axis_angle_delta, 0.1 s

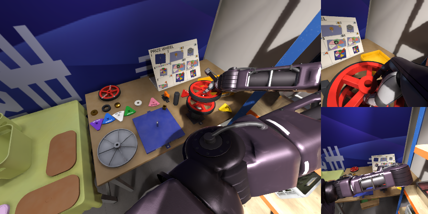R 228 -548 243, 45 1 -89, 1 -100 0, 19, tips 12 16 104, 12 59 105, 6 37 53, -9 36 47, -18 35 43. Base. Head -48 50. Camera 100 -61 638, 43 -48 -77, -74 -67 0

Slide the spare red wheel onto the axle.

position: -0.2 0.0 -0.1; rotation: -0.02 -1.00 0.00 2.3; gripper: 0.5; thumb: 0.1 1.2 -0.3; index: 0.2 -1.1 -0.3; middle: 0.0 0.0 0.0; ring: 0.0 0.0 0.0; little: 0.1 0.0 0.1
base: 0.0 0.0 0.0
